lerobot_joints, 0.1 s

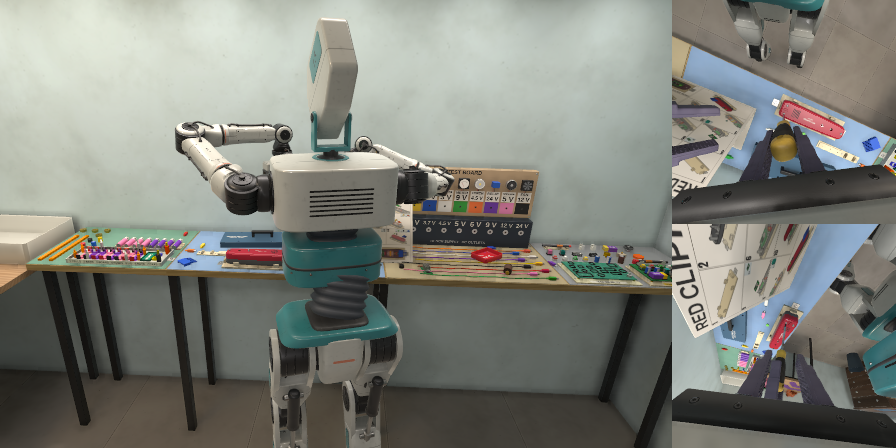R joints 73 45 -58 118 -77 72 -19, 390 -18 254, 0 68 -73, -100 0 0, 44. L joints 112 31 -97 108 110 -89 -87, 396 95 229, 0 0 -100, -29 96 0, 35. Torso joints 381. Base. Camera -1049 264 712, 91 -23 -35, -24 -97 2
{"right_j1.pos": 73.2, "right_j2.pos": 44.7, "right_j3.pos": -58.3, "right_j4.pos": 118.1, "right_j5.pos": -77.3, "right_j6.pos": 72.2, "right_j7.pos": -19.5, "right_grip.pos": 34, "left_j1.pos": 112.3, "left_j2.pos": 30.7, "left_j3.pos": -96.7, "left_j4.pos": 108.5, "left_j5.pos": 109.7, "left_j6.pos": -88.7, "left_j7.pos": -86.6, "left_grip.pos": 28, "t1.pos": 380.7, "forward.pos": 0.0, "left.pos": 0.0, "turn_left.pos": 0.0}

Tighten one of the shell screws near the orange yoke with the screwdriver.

{"right_j1.pos": 73.0, "right_j2.pos": 44.8, "right_j3.pos": -58.4, "right_j4.pos": 118.2, "right_j5.pos": -77.4, "right_j6.pos": 72.1, "right_j7.pos": -19.5, "right_grip.pos": 34, "left_j1.pos": 114.2, "left_j2.pos": 30.8, "left_j3.pos": -98.8, "left_j4.pos": 108.8, "left_j5.pos": 110.8, "left_j6.pos": -87.2, "left_j7.pos": -68.1, "left_grip.pos": 1, "t1.pos": 381.8, "forward.pos": 0.0, "left.pos": 0.0, "turn_left.pos": 0.0}
